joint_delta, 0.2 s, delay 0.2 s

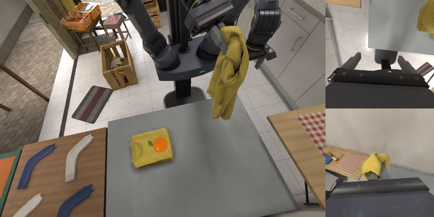R joints -24 13 15 74 -37 47 20, 560 -44 632, 81 30 -50, 35 -94 0, 6. L joints -15 15 3 100 -21 73 25, 414 164 346, 0 0 -100, 0 -100 0, 110. Torso joints 573. Base. Camera 866 -241 911, -53 -1 -85, 20 97 -14

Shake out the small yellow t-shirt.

R500500500500500500500501
